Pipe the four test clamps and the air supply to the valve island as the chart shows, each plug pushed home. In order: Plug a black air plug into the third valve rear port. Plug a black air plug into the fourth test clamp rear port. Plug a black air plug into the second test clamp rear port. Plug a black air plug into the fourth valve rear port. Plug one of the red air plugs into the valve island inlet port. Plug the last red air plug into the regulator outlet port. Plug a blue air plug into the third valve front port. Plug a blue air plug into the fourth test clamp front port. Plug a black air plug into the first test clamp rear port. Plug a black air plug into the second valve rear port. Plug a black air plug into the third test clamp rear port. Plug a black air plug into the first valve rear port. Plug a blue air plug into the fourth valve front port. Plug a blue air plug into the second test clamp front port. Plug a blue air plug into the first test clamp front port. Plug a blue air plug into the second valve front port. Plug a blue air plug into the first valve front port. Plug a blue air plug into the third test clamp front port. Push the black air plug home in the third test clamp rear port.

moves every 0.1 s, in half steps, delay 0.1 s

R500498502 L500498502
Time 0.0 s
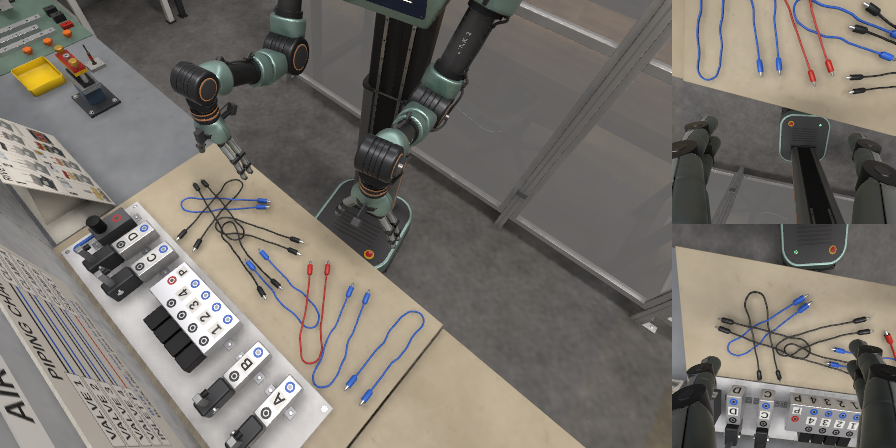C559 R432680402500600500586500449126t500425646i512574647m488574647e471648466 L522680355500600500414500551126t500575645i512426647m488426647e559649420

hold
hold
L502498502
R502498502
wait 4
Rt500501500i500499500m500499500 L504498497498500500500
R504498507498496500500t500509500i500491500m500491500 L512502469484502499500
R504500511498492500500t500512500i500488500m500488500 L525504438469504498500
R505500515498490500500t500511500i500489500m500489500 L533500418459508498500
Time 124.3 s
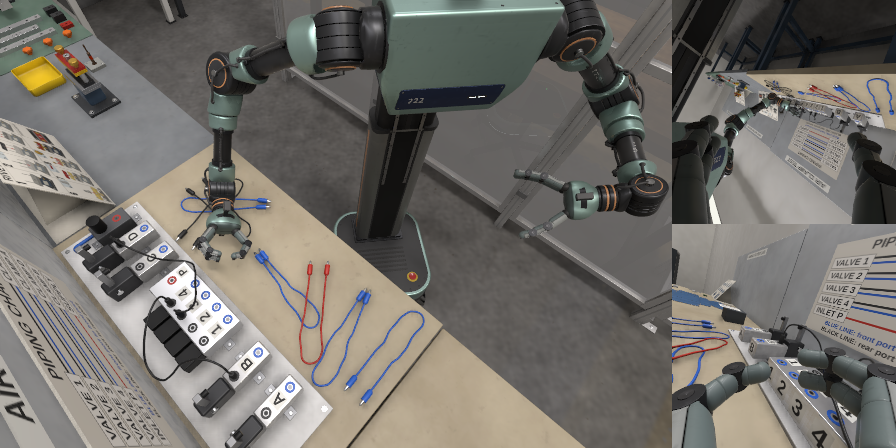C559 R439709345525492403412458481024t500479629i512520630m488520630e441646441 L616677369407535512501536407126t500575645i512426647m488426647e683656440

R607498518475472540500
R604500522474470544500
R600500529472468546500
R596500534470466547500
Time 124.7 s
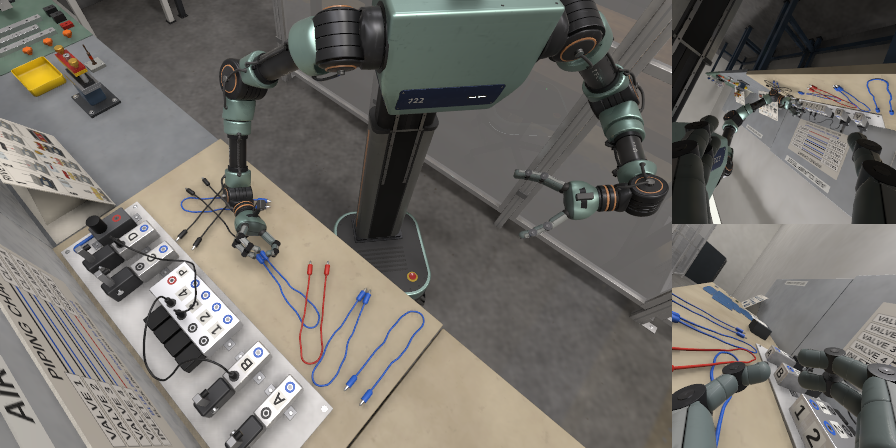C559 R462709348545486412432431476024t500479629i512520630m488520630e446652444 L616677369407535512501536407126t500575645i512426647m488426647e683656440

R589498538470464547500
R581500541468464545500
R572500543468464543500
R566500544465462541500
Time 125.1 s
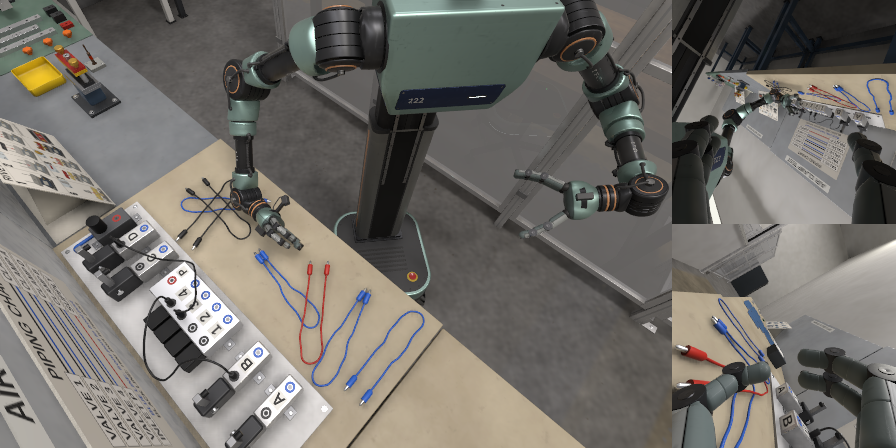C559 R481709356569487429464408482024t500479629i512520630m488520630e447653445 L616677369407535512501536407126t500575645i512426647m488426647e683656440

R557500544465460541500
R549500543463462538500
R543498543462460534500
R539498541461460532500
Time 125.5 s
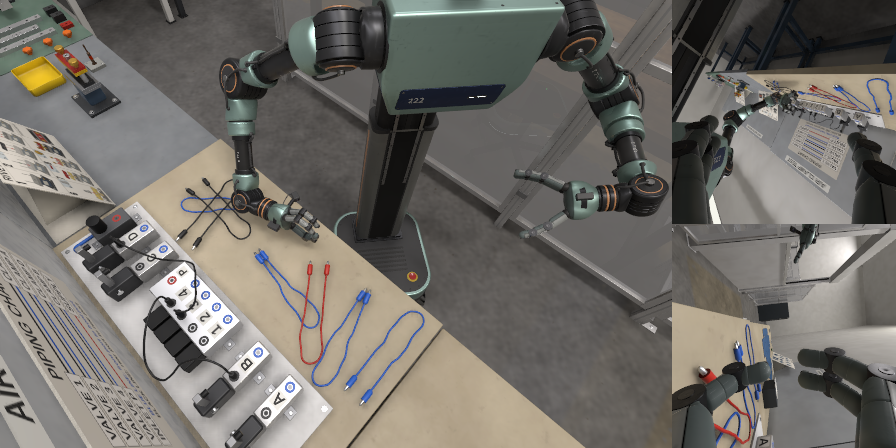C559 R494709366588494453495400502024t500479629i512520630m488520630e445651443 L616677369407535512501536407126t500575645i512426647m488426647e683656440

R534500538459460530500
R530500539459458528500
R525498536458458527500
R521498535456456523500
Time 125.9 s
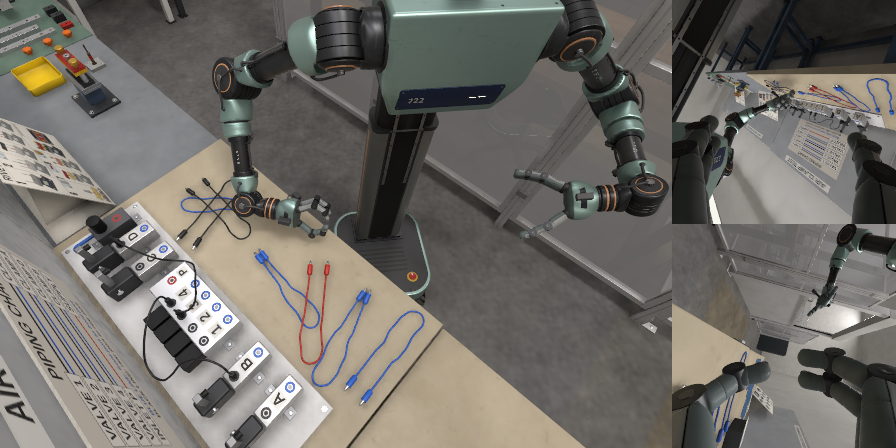C559 R502710375598505480511406532024t500479629i512520630m488520630e442649440 L616677369407535512501536407126t500575645i512426647m488426647e683656440

R516500531455456521500
R512500530455456519500
R510500529456456517500
R505500526456458515500
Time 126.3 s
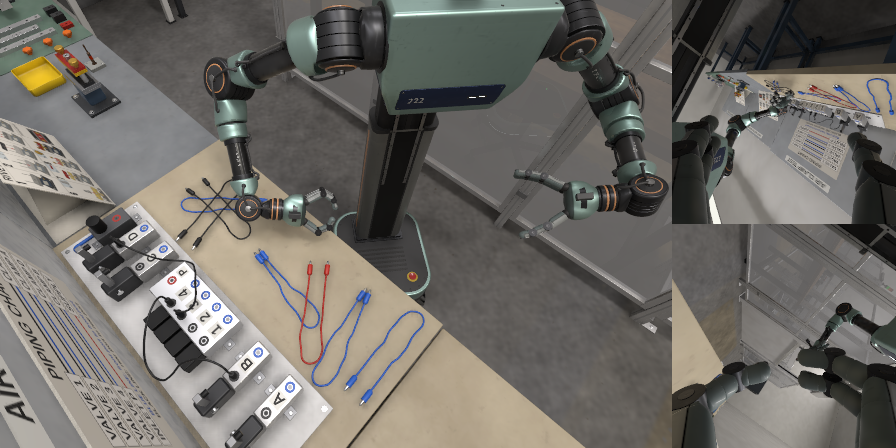C559 R506710382598519508509424564024t500479629i512520630m488520630e439646436 L616677369407535512501536407126t500575645i512426647m488426647e683656440

R502498522456456513500
R500498520456454513500
R497500517455454511500
R495500515457454508500
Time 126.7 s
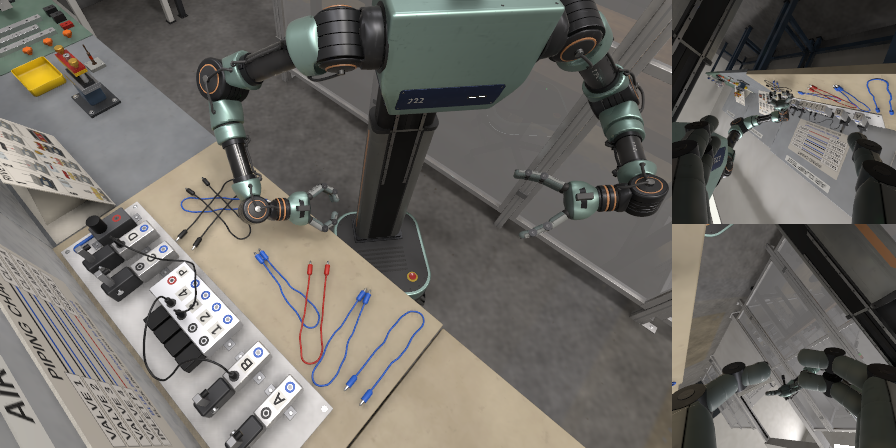C559 R506711387589534530491449586024t500479629i512520630m488520630e436644431 L616677369407535512501536407126t500575645i512426647m488426647e683656440

R494500511457454508500
R492500510457454508500
R487500507456452507500
R484500503458452506500
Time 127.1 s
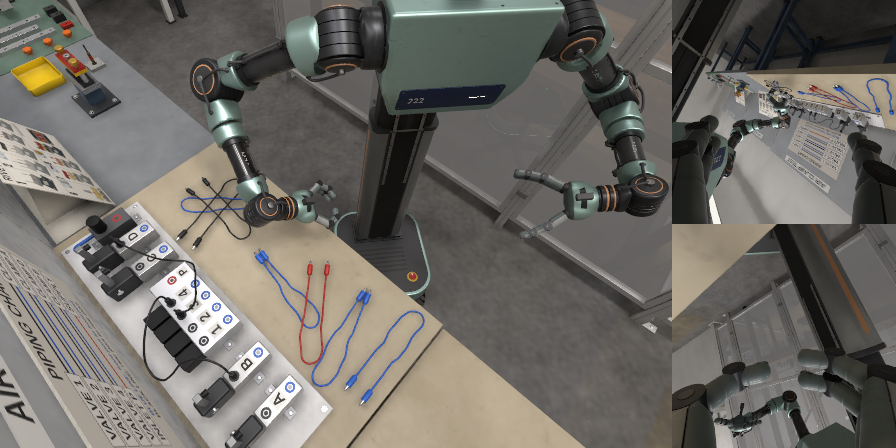C559 R504712390574552544463476590024t500479629i512520630m488520630e434641427 L616677369407535512501536407126t500575645i512426647m488426647e683656440

R483500497458452506500
R483500495458452506500
R480502492458450506500
R477502488461450508500
